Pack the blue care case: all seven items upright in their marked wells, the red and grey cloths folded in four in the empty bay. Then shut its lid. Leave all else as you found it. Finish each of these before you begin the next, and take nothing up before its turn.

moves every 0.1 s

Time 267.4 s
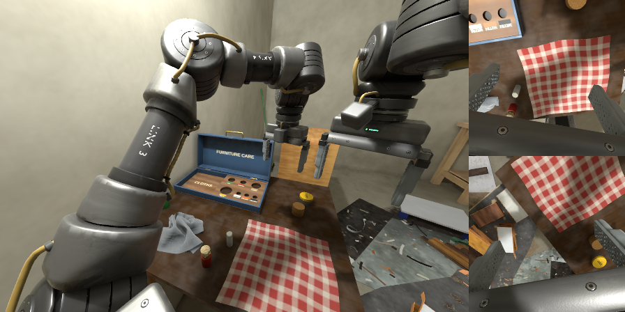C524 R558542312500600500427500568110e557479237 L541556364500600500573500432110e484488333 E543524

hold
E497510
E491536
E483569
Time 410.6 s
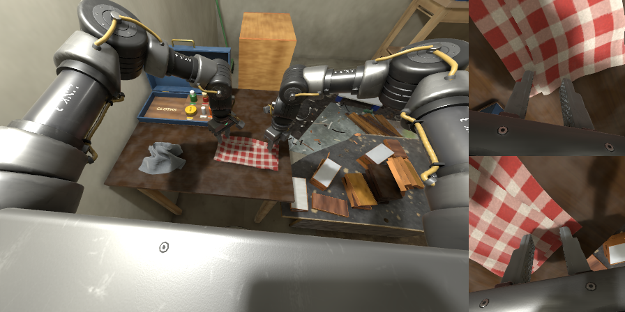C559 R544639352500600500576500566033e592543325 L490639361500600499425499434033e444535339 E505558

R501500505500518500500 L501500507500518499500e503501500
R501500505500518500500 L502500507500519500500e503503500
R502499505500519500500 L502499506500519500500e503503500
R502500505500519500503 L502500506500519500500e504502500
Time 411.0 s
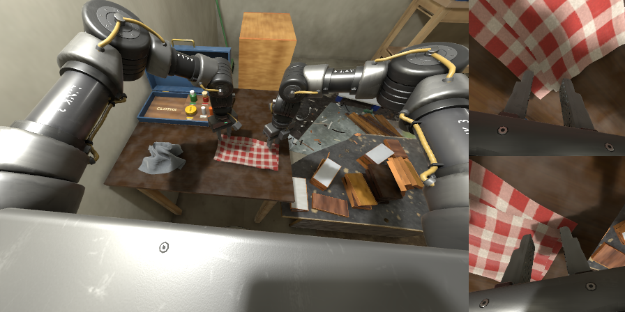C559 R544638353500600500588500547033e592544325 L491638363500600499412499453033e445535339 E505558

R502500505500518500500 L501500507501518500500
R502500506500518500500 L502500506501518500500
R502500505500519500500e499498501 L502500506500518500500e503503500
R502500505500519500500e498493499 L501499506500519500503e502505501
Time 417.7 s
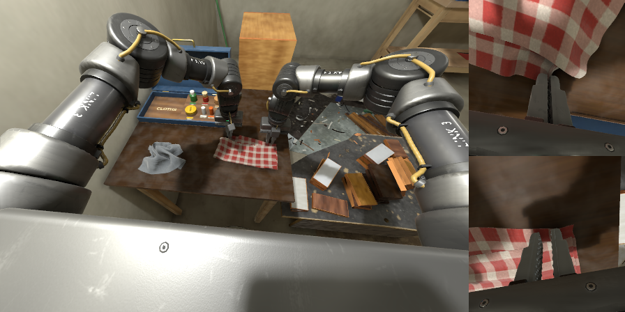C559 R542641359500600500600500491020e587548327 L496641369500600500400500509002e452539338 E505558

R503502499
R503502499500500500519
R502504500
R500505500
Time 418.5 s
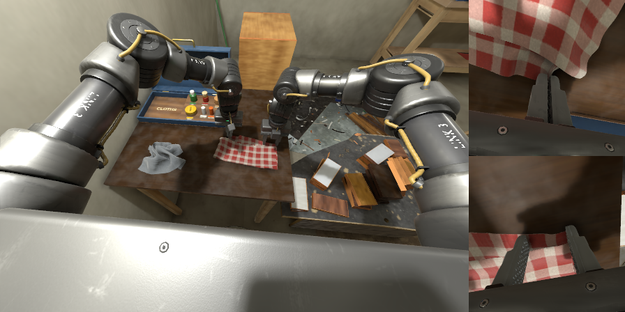C559 R543644359500600500600500491046e588550326 L496641369500600500400500509002e452539338 E505558

R500503499
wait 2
R500502499500500500495
R499502499
hold
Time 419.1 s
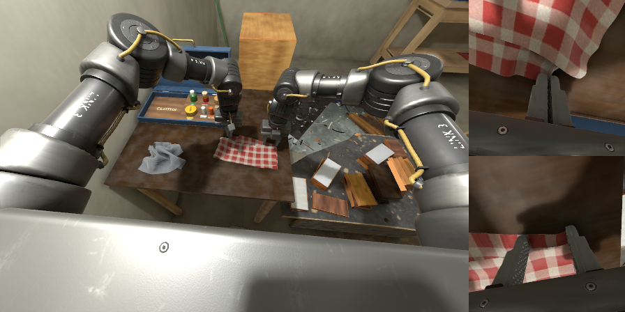C559 R543644359500600500600500491044e588550326 L496641369500600500400500509002e452539338 E505558

hold
R500502500
hold
R500502500500500500496
R499502500
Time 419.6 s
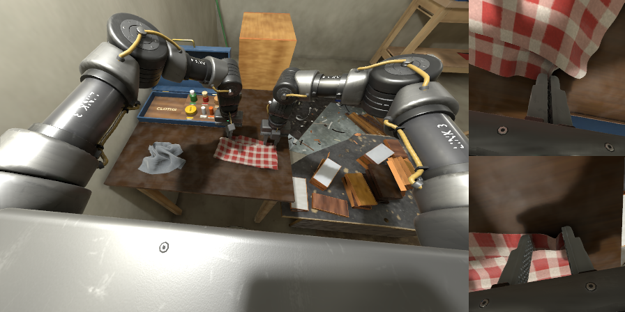C559 R543644359500600500600500491037e588550327 L496641369500600500400500509002e452539338 E505558

R499502500500500500496
R498502500
R498502500500500500496
hold
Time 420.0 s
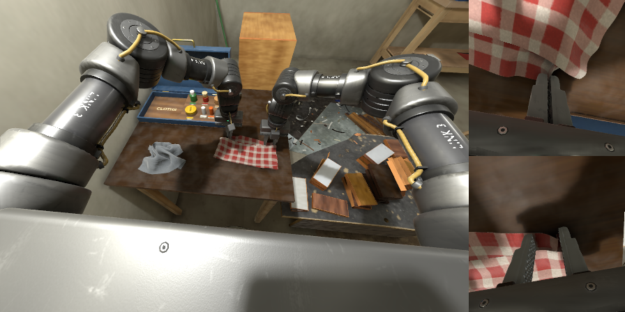C559 R542644359500600500600500491030e587550327 L496641369500600500400500509002e452539338 E505558

R499502500499500500495
R498502500
R498502499500500500497
hold
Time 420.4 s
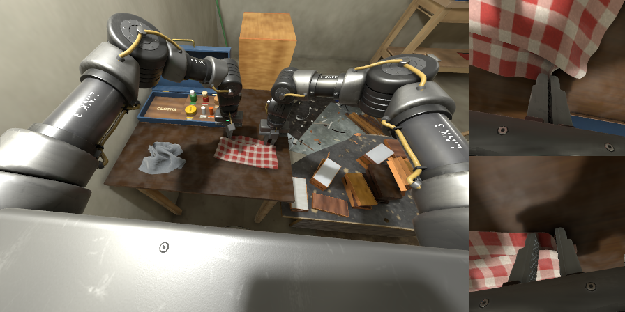C559 R542644359500600500600500491022e587550327 L496641369500600500400500509002e452539338 E505558

R499502500500500500495
R498502500
R498502500500500500496
R498502500
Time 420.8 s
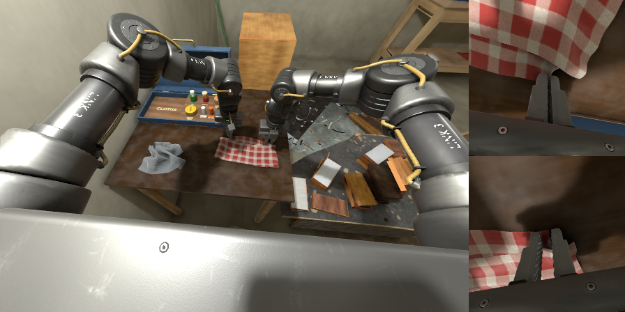C559 R541644359500600500600500491013e586550327 L496641369500600500400500509002e452539338 E505558

R498502500500500500493
R497502500500500500493
R497502500
R497502500500500500495
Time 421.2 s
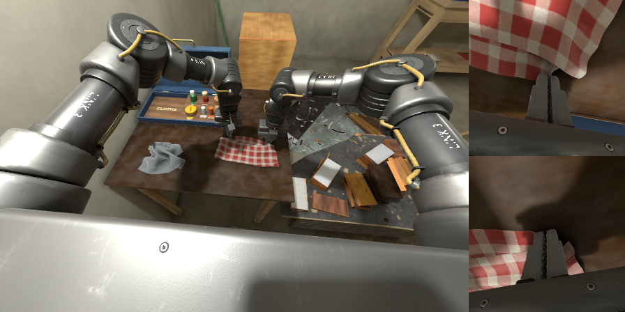C559 R540644359500600500600500491003e585550327 L496641369500600500400500509002e452539338 E505558

hold
hold
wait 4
R499499499 L500498499
R499496499 L499495498
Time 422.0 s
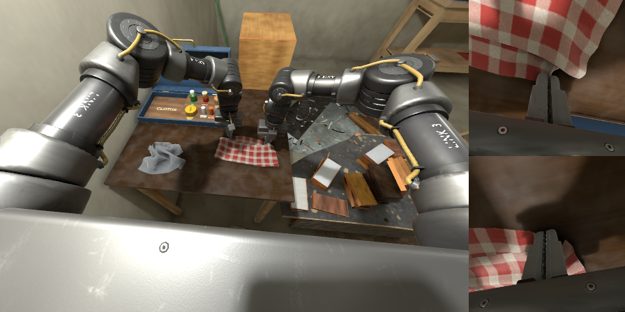C559 R540644359500600500600500491002e585550327 L496641369500600500400500509002e452539338 E505558

R499489499 L498490495
R498481499e500483500 L498485492
R497473498e501472500 L498479489
R497468496499500501500e499468499 L497474487499500500500
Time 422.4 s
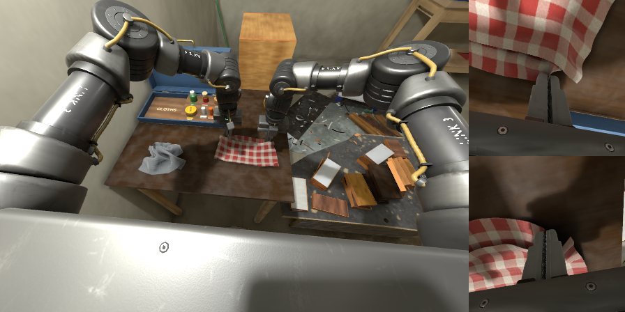C559 R539637358500600500600500491002e585545327 L496635365500600500400500509002e450535338 E505558

R498466493 L496471485
R499466491498500500500e503470496 L496471483498500500500
R499467488497500500500e500469495 L497471482497500500500
R498467486496500500500e499472495 L498470482496500501500
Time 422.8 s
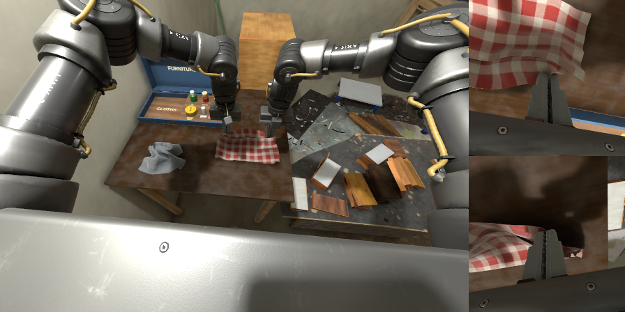C559 R538623354499600498600500491002e586532325 L494622359500600498400501509002e444526337 E505558

R497467484495500500500e502472494 L498468482495500501500
R498469482495500501500e501471493 L498469482495500501500
R499470481495500501500e502471492 L498469482495500500500
R499470481495500500500 L498470481495500501500
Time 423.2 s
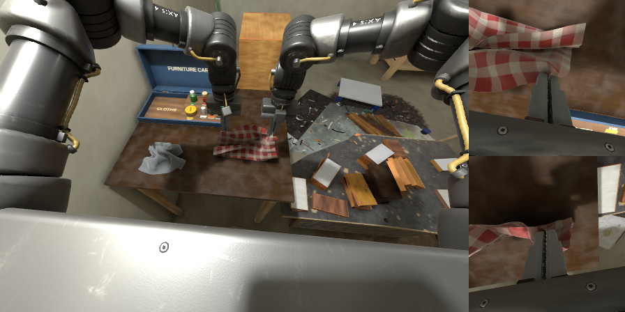C559 R538611347499600491600500491002e587521323 L493610352500600491400500509002e442517335 E505558

R499469481495500500500e503476491 L498469481495500501500
R498469482495500500500e501472489 L498470481495500501500
R498469481495500501500e501472488 L498470481495500500500
R498470480495500501500 L498470480495500500500
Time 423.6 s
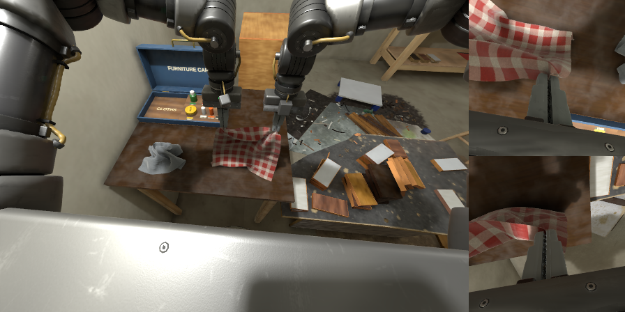C559 R537599340498599485600500490002e588510319 L493598344499599485400500509002e439510332 E505558

R498472478495500501500 L498471478495500500500
R498472477495500500500 L498472476495500501500
R498474475494500500500e502477488 L498474475494500501500
R497475474494500500500e502476486 L498475474494500501500
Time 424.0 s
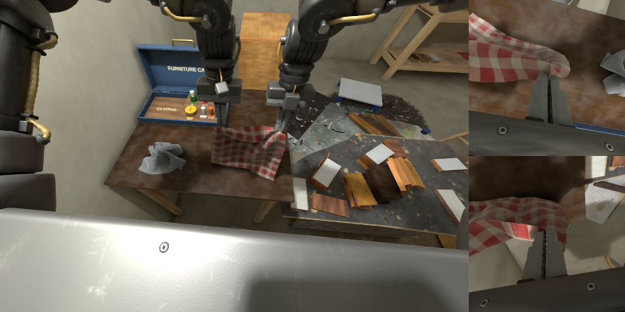C559 R536588331498598478600500490002e589503314 L492587335498598478400500509002e436503329 E505558

R497476472494500501500e504480487 L497476472494500501500
R498476472494500501500 L497476472494500501500e493481488
R498476472494500501500 L497476472494500500500e494477486
R498477473494500500500 L498477473494500501500e493480487
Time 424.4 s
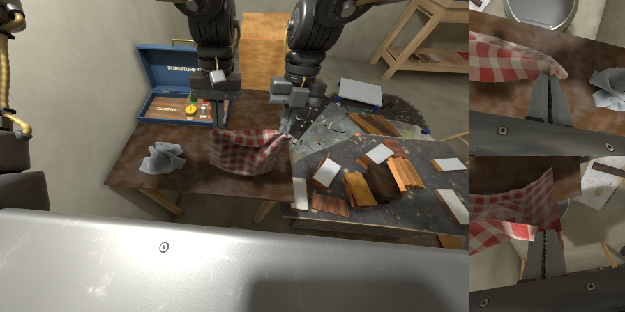C559 R535579320497596471600501490002e592496310 L491578324498596471400500509002e433496325 E505558

R498480476495500500500 L498480476494500501500
R498484481495500500500 L498484481495500500500
R499489487 L498490488497500500500
R499493493498500500500 L499494493
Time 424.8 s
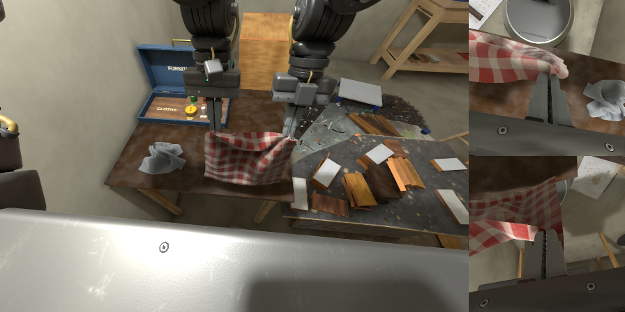C559 R535573313497594466600500490002e593493307 L490573318497594466400500509002e431493322 E505558

R499497496 L500497496
hold
R500500500
hold
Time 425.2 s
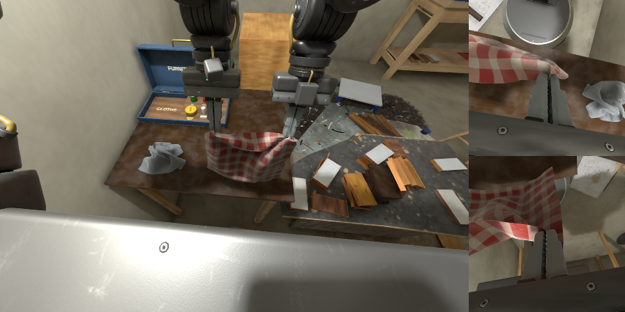C559 R534572312497594466600500490002e593493307 L490572317497594466400500509002e431492322 E505558

hold
hold
hold
hold
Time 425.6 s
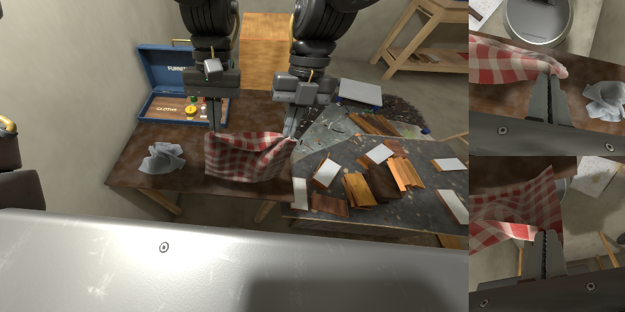C559 R534572312497594466600500490002e593493307 L490572317497594466400500509002e431492322 E505558

hold
hold
hold
hold
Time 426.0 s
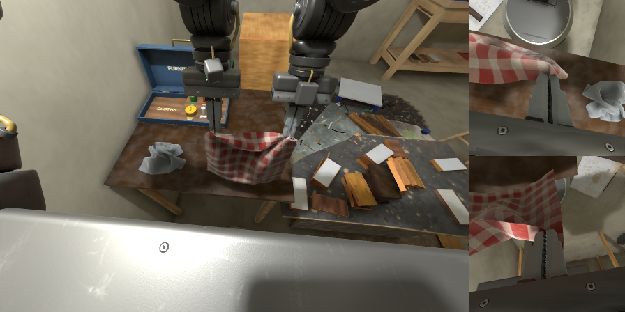C559 R534572312497594466600500490002e593493307 L490572317497594466400500509002e431492322 E505558

hold
hold
hold
hold
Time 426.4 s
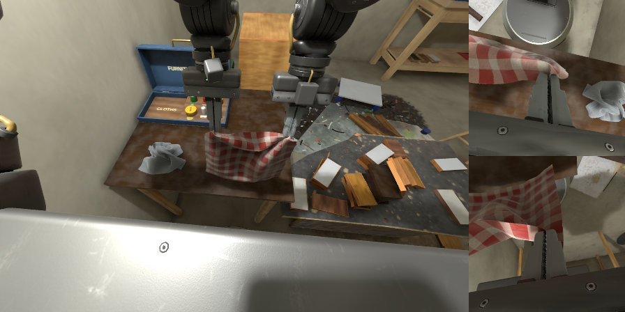C559 R534572312497594466600500490002e593493307 L490572317497594466400500509002e431492322 E505558

hold
hold
hold
hold
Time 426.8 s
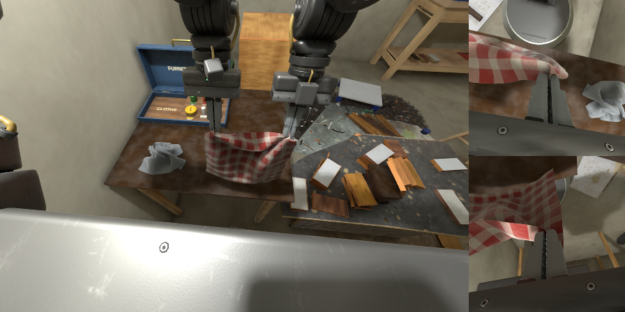C559 R534572312497594466600500490002e593493307 L490572317497594466400500509002e431492322 E505558

hold
hold
hold
hold
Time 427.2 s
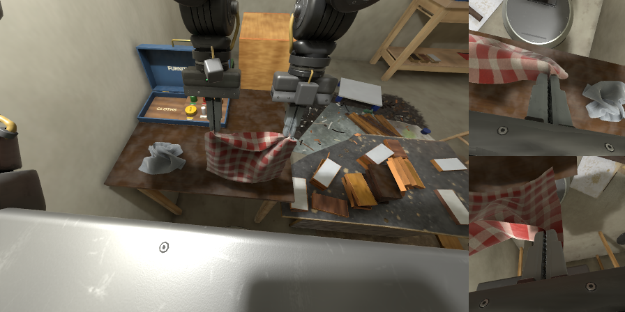C559 R534572312497594466600500490002e593493307 L490572317497594466400500509002e431492322 E505558

hold
hold
hold
hold
hold
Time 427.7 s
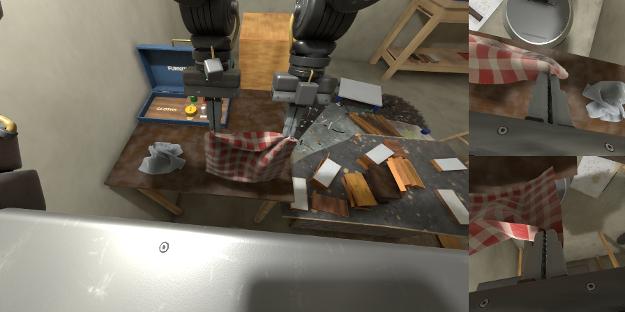C559 R534572312497594466600500490002e593493307 L490572317497594466400500509002e431492322 E505558

R500500498499500501500 L500500499499500500500
R501500496 L500500497498500500500
R502501494497500500500 L500501494497500500500
R503502491496500500500 L500502491496500501500
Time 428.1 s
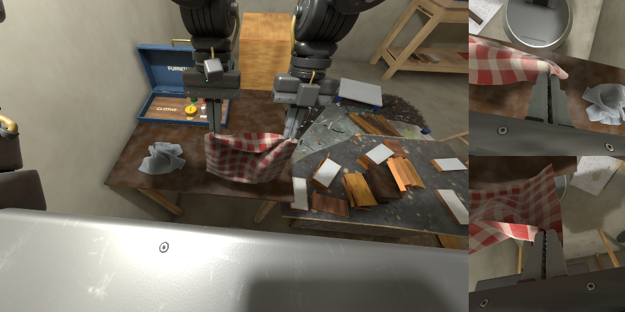C559 R535572311496593463600500491002e594493307 L490572315497593463400500509002e431493322 E505558

R504504487494500500500 L499504488494500501500
R505506487493500501500 L500507487493501501500
R505511496497500501500 L501512496497501500500
R505517507502500500500 L502518507501500500500
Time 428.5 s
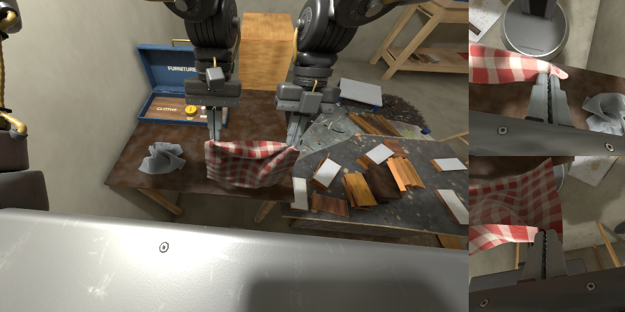C559 R537576308495591458600501491002e597497308 L490576312496591458400500510002e431496325 E505558

R505520515505500499500 L503521515505500500500
R504521518505500499500 L503521518506500499500
R504520518506500499500 L502520519506500499500
R504520518506500500500 L502520519506500499500
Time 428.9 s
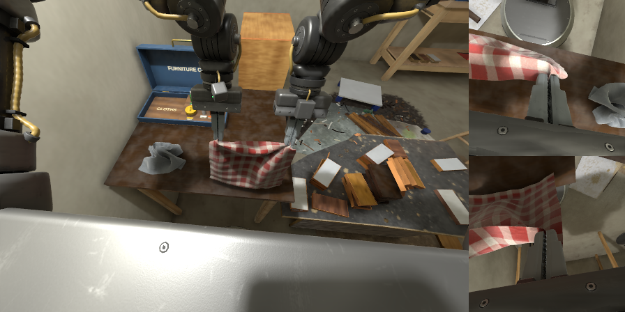C559 R539584315497593465600500491002e596500311 L491584319497593464400500510002e433500327 E505558

R503520519506500500500 L503520519506500500500
R503521520505500500500 L503521519505500500500
R503521521505500499500 L503521521505500500500
R503522523505500499500 L502522523505500499500
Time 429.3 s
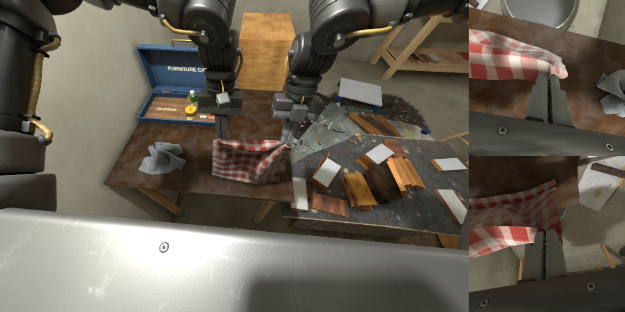C559 R540592323497596471600500491002e595505314 L492592327497596471400500510002e436504329 E505558

R502521524504500499500 L502522524504500499500e508509505
R502521523504500500500 L502521524504500499500
R502521524505500500500 L502521524504500500500
R503522524505500500500e493510506 L502521523505500500500
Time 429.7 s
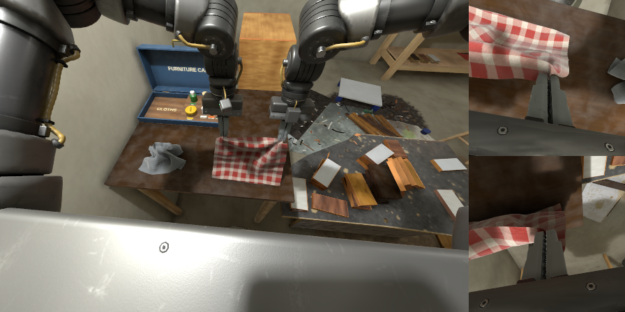C559 R541601332498597476600500491002e593510317 L493601337498597476400500510002e440508331 E505558

R502521524504500500500 L503521523505500500500
R502521524504500500500 L502522523505500499500
R502521523504500499500 L502521524504500499500
R502521524505500499500 L502521524504499499500
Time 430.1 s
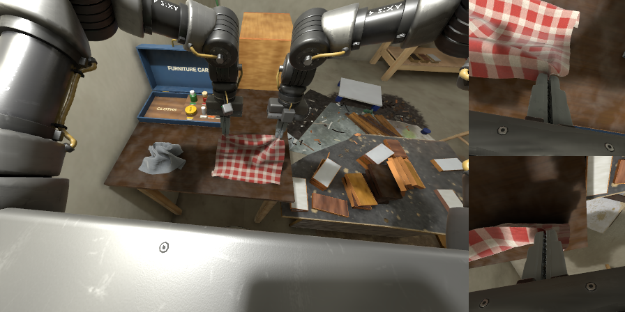C559 R542609342498598481600500491002e589514320 L494609346498598481400500510002e443514333 E505558

R502521523505500500500 L502521523504500500500
R502521523505500500500 L502521523505500500500
R502522523504500500500 L503521523505500500500
R502522523504500500500 L503522523504500499500
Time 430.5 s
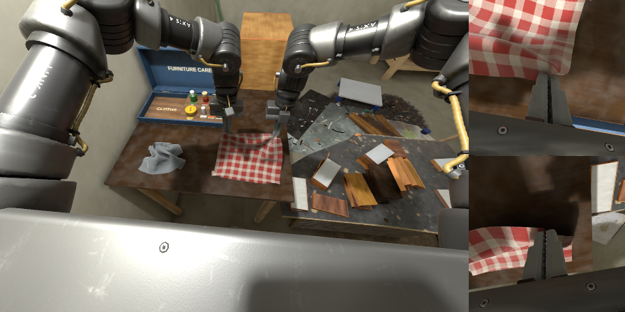C559 R542618351498599487600501491002e586520323 L495618355499599487400500510002e447520335 E505558

R501520521504500500500 L502521521504500499500
R502519519504501499500 L501520519504500500500
R502518517503500499500 L502518517504500500500
R501518516503500500500 L502518516503500500500
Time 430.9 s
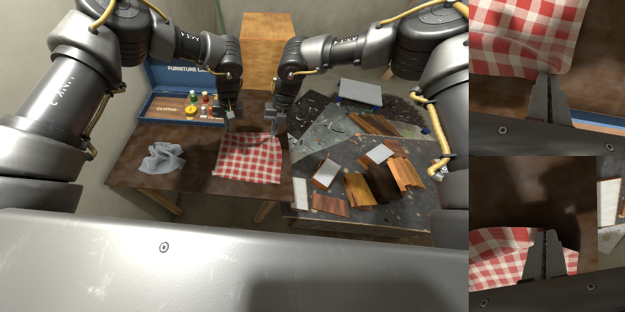C559 R543626358499600491600500491002e583526325 L496626363499600491400500510002e450526337 E505558

R501518516503500500500 L502518516503500500500
R501518516504500500500 L501519516503500500500
R501518516504500500500 L501518516503500499500
R501518516503500500500 L501518516503500499500e505519502
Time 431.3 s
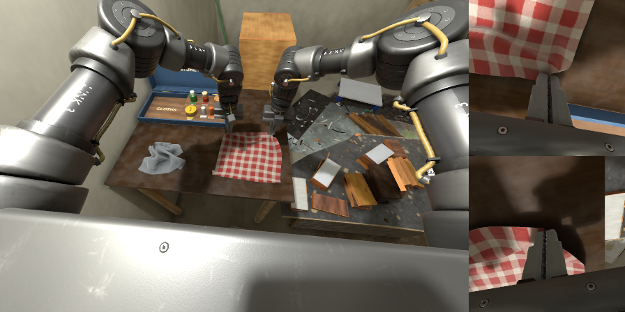C559 R543633365499600496600501491002e580532326 L496633369500600495400500510002e454533337 E505558

R502518516503500499500 L502518516503500500500e505520502
R501518516503500499500e495518503 L502518515503500500500
R501517513503500500500e497520503 L502516513503500500500
R501515509e497516502 L501514510e503517502
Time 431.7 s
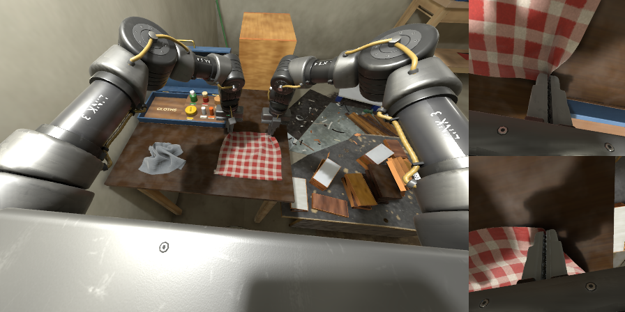C559 R544640370500600499600500491002e578540328 L497640374500600498400500510002e457540337 E505558

R501510505 L501511505502500500500e500517501
R500508502 L500509501e499512501
R499503501 L499503500
R500503499 L500502500
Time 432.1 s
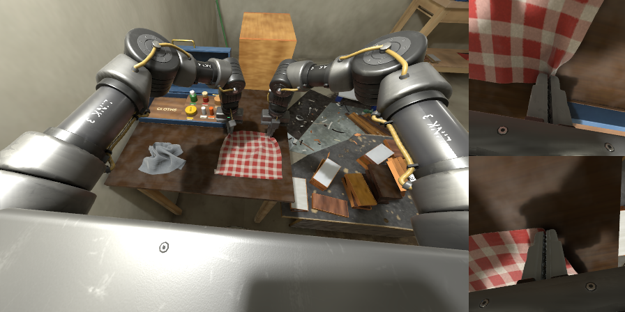C559 R544643372499600499600500491002e577542328 L497643376500600500400500510002e457545338 E505558

L500501500
hold
hold
hold
L500500499
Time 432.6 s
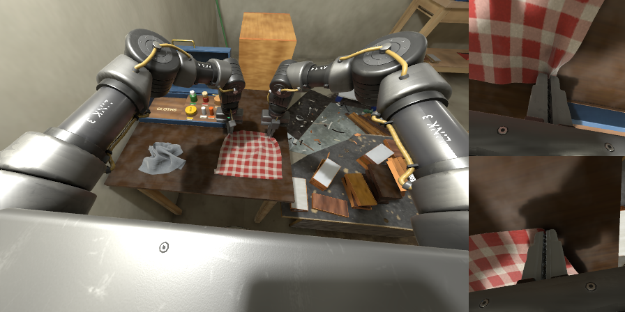C559 R544643371499600499600501491002e577542328 L497643376500600500400500510002e457545338 E505558

R500500500
R500502500501501500500 L500502500
R500503500 L500503500
R500503500 L500503500
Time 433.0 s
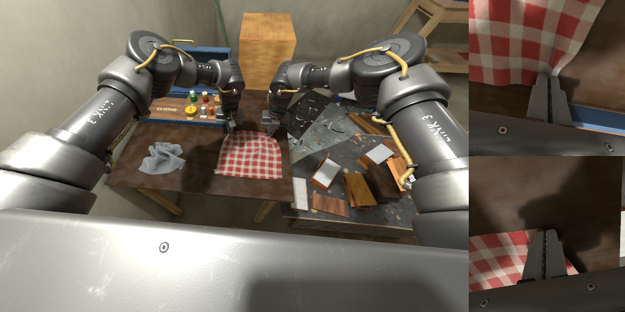C559 R544644372499600500600501490002e577543328 L497644376500600500400500510002e457545338 E505558

R500503500500500499500 L500503500
hold
R500502499 L500502499
hold
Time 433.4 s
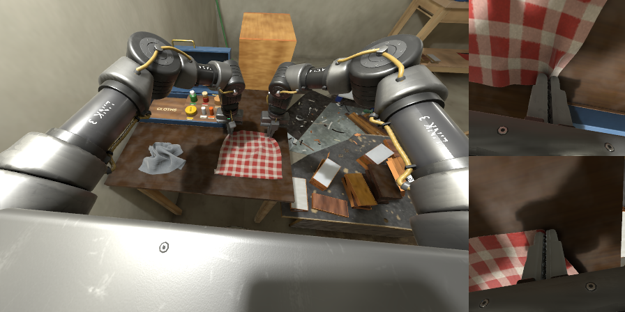C559 R544645372500600500600500490002e576544328 L497645376500600500400500510002e457546338 E505558

hold
hold
R501500500500500500510 L499501500500500500510
R503500500500500500519 L498501500500500500519
R505500500 L496501500
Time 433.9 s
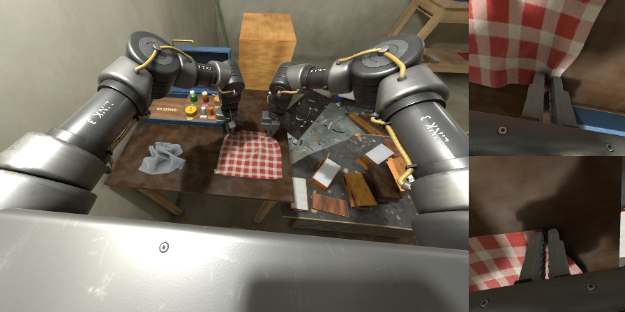C559 R545645371500600500600500490013e577543328 L497645376500600500400500510016e457546338 E505558

R505501500500500500524 L494501500500500500521
R505501500 L494501501
R505500499500500500508 L494501501499500500509
R506500499 L494501501
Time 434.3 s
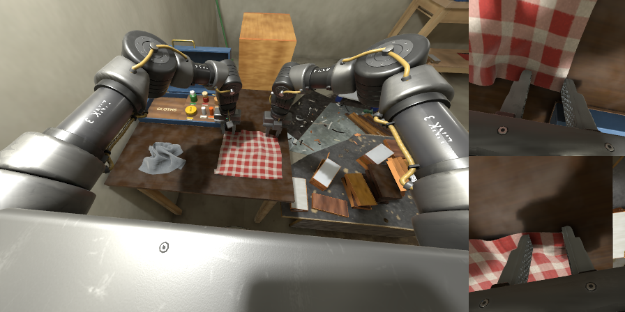C559 R547645371500600500600500490038e579543328 L495645376500600500400500510038e455546338 E505558

R505501499 L494501500
R505500500 L495501500
R504500500 L496501500
hold
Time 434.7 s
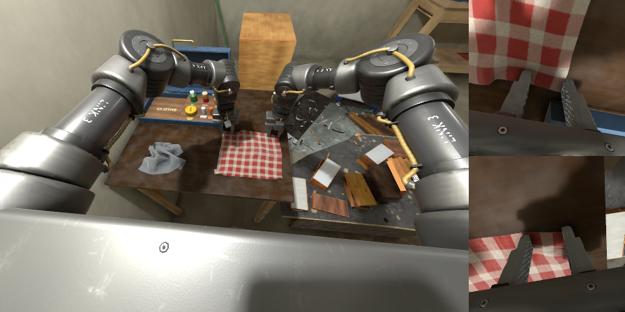C559 R549645371500600500600500490038e580543328 L493645376500600499400500510038e453545339 E505558

hold
hold
R500498500 L499499500
R500495500 L499496500
R500489500 L499490500
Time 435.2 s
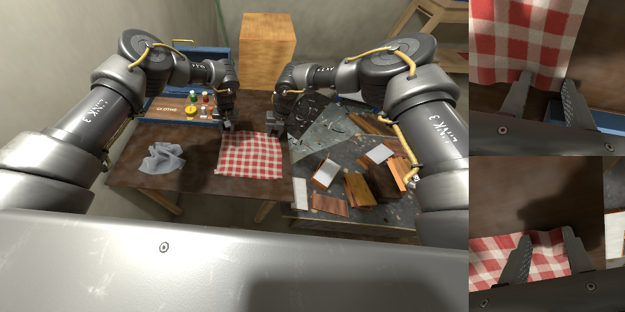C559 R549644371500600500600500490038e580542328 L493644376500600499400500510038e453545338 E505558

R499484499 L500484500
R499478497 L500478497501499500500
R499476494500498500500 L499476495500497500500
R500482492500491500500 L499481493500491500500
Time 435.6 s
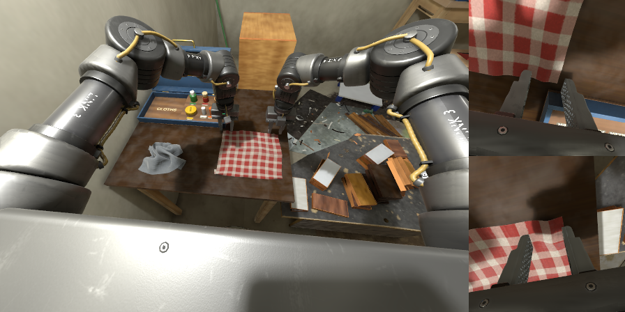C559 R548636370500600501600500491038e582537327 L493637375500600500400500508038e451539339 E505558

R501490492500485500500 L499489492500485500500
R501496491500482500500 L499496490500482500500
R500498490500481500503 L498498490500481500503
R499499488500481500500 L498499488500481500500
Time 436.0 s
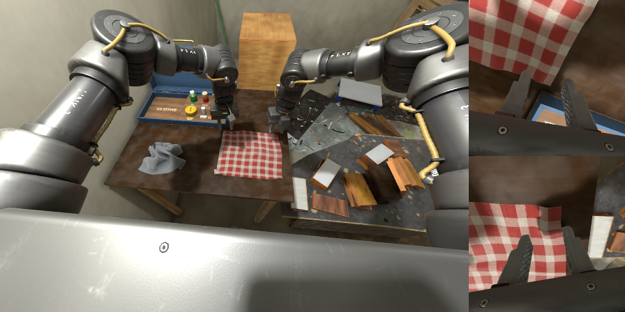C559 R549634366500600501599500514038e585533326 L492634372500600500401500486038e447538339 E505558

R500498487500481500500e508498498 L498499487500481500500
R500499486499481500500e508499498 L498499487499481500500
R500500486499480500500 L498499487499481500500
R500500488500480500500 L498499487500481500500
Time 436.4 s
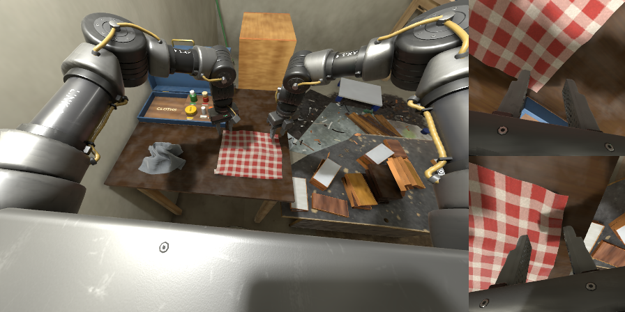C559 R549633361500600500592500539041e587531325 L491633367500600500408500460041e442539339 E505558

R500499487500481500500 L497500487500481500500
R500499487500482500500 L498499488500481500500e493500500
R500499487500481500503e506497498 L498499487500481500500
R500499487500481500500e507498498 L498499487500481500500
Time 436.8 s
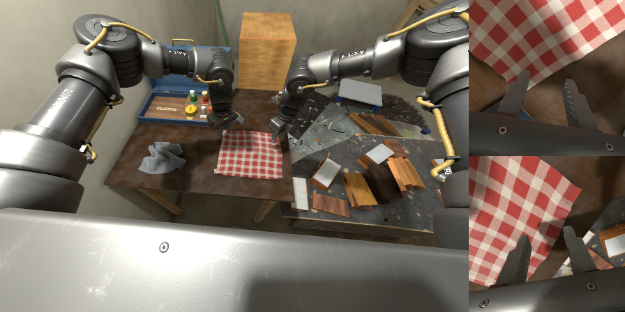C559 R549633356500600501579500562041e590529324 L491633362500600500422500438041e439539339 E505558

R500499487500481500500 L498499487500480500503
R500500487500481499500 L498500487499481500500e495500500
R500500487500481499500 L498500487499481500500e495499500
R500500487500481500500 L498499488500481500500e495497500
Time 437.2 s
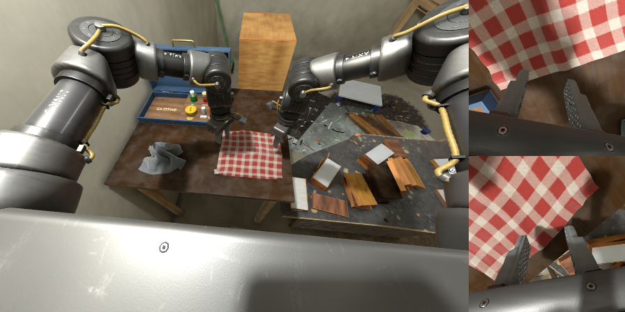C559 R549633351501600501560499580044e591527323 L490633357500600500441500419044e436540339 E505558

R500499487500481500500 L498499487500481500500e498493499
R500499487500481500500e506499498 L499499487500481500500
R500499487499481500500e509503498 L498500487500481500500
R500499487499481500500e507503499 L498499487500481500500
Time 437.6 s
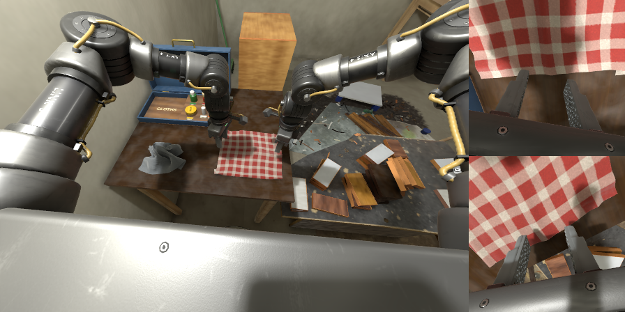C559 R549633346500600501537499593044e593527323 L489632352500600500464500407044e435538339 E505558

R500500487500481500500 L498500487499481500500e496500500
R500500489500484500500 L498499489499484500500e500493499
R500499491500487500503 L499499492500487500500e501492499
R500499494500491500500 L499499494500491500500e501497499
